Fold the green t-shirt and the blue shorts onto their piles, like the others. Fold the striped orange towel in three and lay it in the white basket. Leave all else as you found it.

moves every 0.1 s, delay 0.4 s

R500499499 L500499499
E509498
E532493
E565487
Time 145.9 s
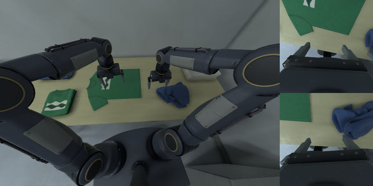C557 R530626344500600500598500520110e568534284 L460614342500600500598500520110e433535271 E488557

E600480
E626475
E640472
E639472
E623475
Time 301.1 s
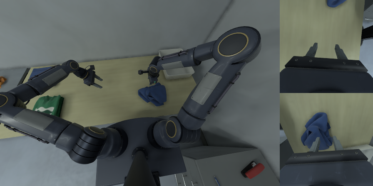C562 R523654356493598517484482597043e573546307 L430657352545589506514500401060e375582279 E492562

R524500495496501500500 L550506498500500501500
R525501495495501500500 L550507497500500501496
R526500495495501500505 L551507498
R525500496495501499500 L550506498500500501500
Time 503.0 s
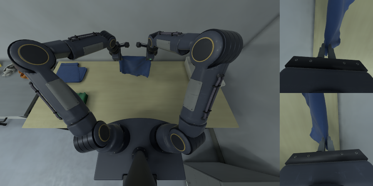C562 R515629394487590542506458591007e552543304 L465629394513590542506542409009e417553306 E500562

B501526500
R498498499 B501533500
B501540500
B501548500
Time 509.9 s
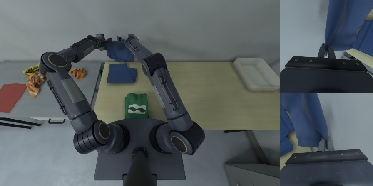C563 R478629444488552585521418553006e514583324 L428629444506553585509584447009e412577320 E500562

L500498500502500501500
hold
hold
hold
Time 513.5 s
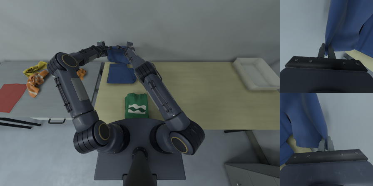C563 R475644443488547587521415549006e506589321 L425644443506549587510587451009e418576323 E500562

R501512484498499500500 L501512483498500499500
R502513484498500500500 L502512484498500500500
R501513484498500499500 L501513484498500500500
R501513484 L501512484
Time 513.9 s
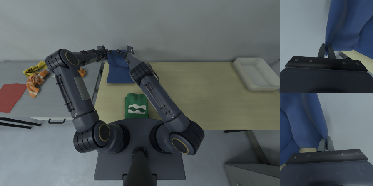C563 R475649436488550586520417552006e502586317 L425650436507551585511585448009e421572322 E500562

R501512484498500499500 L501512484498500500500
R501512484498500499500 L501512484498500499500
R501512484498500499500 L501513484498501499500
R501513484498499499500 L501513484498501500500
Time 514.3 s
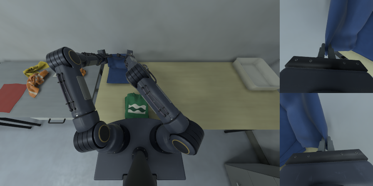C563 R475655430488553584519418554006e497586313 L425655430507554584511583445009e424570323 E500562

R501512485 L501512485
R502513484498500500500 L502512484498500500500
R501513484498500499500 L502512484
R501512484498500499500 L501512484498500500500
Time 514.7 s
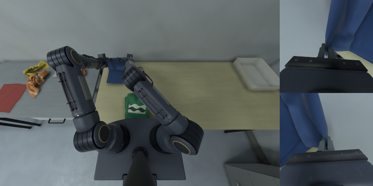C563 R475661424489556582517419557006e494586310 L425661424508556582511581443009e425570322 E500562

R501513484 L501513484
R501512484499500500500 L500512484498500500500
R501513484498499499500 L501512484
R501512485 L501512484498501500500
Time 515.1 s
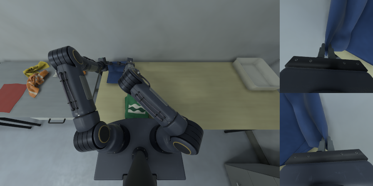C562 R475667418489558581516421559006e490587306 L425666418509558581511580441009e427569323 E500562

R501513484498500499500 L501513484
R501512484498500499500 L501513484498500500500
R501512484498500499500 L501513484498500500500
R502513484498500499500 L501512484498500500500
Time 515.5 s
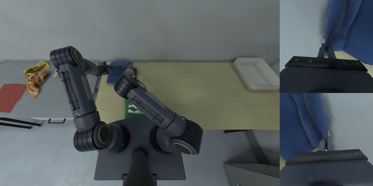C562 R475672411489560579515422561006e486589302 L425672412509560579511578439009e427570324 E500562

R501512484498499500500 L501512484498500500500
R501512484498499500500 L501512484498500500500
R501512484498500500500 L501511484498501501500
R501513484498500500500 L500512484498501501500
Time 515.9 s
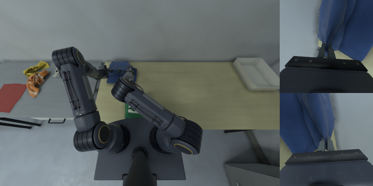C562 R475678405489562578514424563006e482591298 L425678405509563577511577437009e427571325 E500562

R501513483498500500500 L501512483498500500500
R501512484498500500500 L501511484498500500500
R501509486498499500500 L501509486498500500500
R501507490498499500500 L501507490498500500500
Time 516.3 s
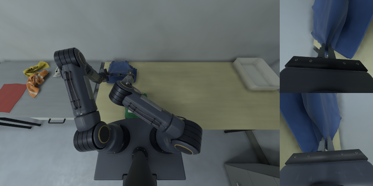C562 R475683399489564576513425565006e480594295 L425683399509565575510575434009e428573326 E500562

L501503494
R501501497499500500500
hold
R501499499
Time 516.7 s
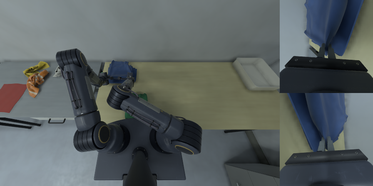C562 R475688393488566574513427567006e478595293 L425688393510567574510573432009e428574326 E500562

hold
hold
R500499500
hold
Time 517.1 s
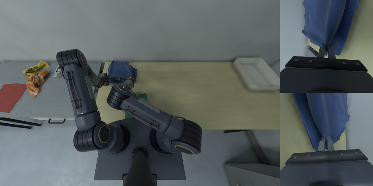C562 R475689392488567573513428568006e478595293 L425689392510568573510572432009e428574326 E500562

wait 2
R501500498 L501500497
R501501496 L501501496
R501502494 L501502494
R502502492 L501502492
R502503491 L502502491
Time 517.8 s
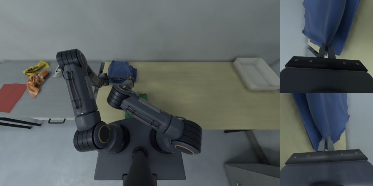C562 R475689393488567573513428568006e478595293 L425689392510568573510572432009e428575326 E500562

R502503491 L502502491
R502503493 L502502493
R501502494 L501501495
L501500497
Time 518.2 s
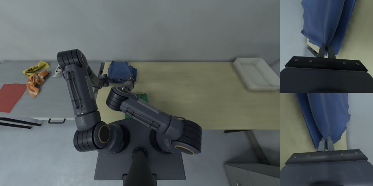C562 R475690390488567573513428568006e477596291 L425690390510568573510572432009e428575327 E500562

hold
hold
hold
R501499498500500500510 L501499498500500500510
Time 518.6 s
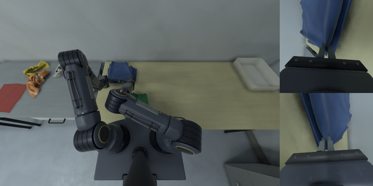C562 R475691388488567573513428568006e476597289 L425691388510568573510572432009e428575327 E500562

R501499497500500500514 L501498497500500500511
R501498497 L501498496
R501498497500500500516 L501497497500500500514
R501498497 L501497497
R501498497500500500519
R501497497 L501498498
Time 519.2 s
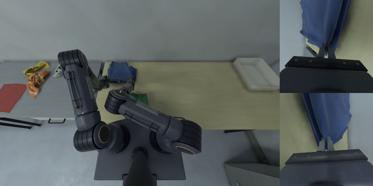C562 R475691388488567573513428568006e475597288 L425691387510568573510572432015e428575327 E500562

R501497496 L501497497
R501496494 L501495494
R501494491 L501493491500500500503
R500490488 L501490488
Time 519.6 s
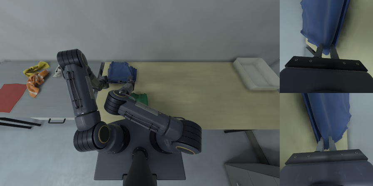C562 R475690387488567574512428568025e475597287 L425690387510568573510572432023e428575327 E500562

R501487485 L501487485
R501484484498500500500 L501485484499501500500
R501483485497500500500 L501483485498501500503
R500483487497500500500 L501482487497500500500
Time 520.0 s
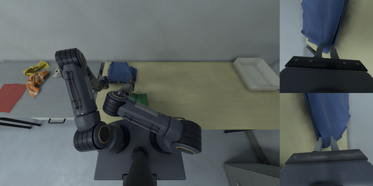C562 R475688384488567573512428568025e474595284 L425688383510568573510572432023e428572325 E500562

R501483487497500500500 L501482487497500500500
R501481487496499500500 L501481488497501500500
R501481488496499500503 L500481488495501500500
R501481489494499500500 L501481488494501500500
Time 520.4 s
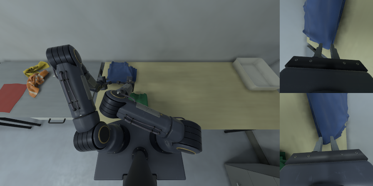C562 R475682378488569571512430570025e476585281 L425682377510570571510570430026e427564320 E500562

R501482489493499500500 L501481489494501500503
R501480490493499501500 L501480490494501500500
R501480490494499500500 L501480490493501500504
R501480490495499500500 L501481489494501500500
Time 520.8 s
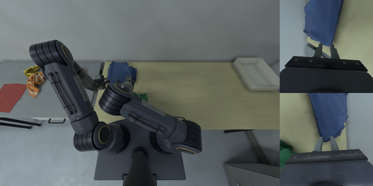C562 R475674373488574567511434575025e482572283 L425674373511574566509566425026e425555312 E500562

R501481491495499500503 L501481490495501500504
R501484493496499500500 L502484492496501500500
R501486494497499500500 L501487495497500500500
R501490494497500500500 L502491495497500500500
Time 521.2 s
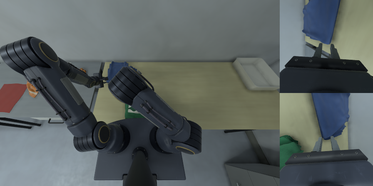C562 R475666369486579560510441580028e494558287 L425666369512580559508559419030e420548301 E500562

R500489494497500500500 L501489495
R500485494497499500500 L500484493497500500500
R501482493496499500500 L501481492496501500500
R502484493 L502483493497501500500
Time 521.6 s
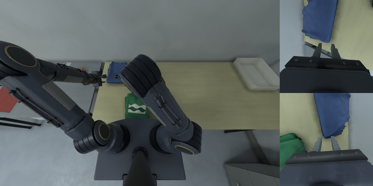C562 R475661366486582555510446583031e503551289 L425661366512583555508554416031e410547291 E500562

R501488494498500501500 L503488495498501500500e490502488
L503494497e493503494
R501498499499500500500 Le497502498
hold
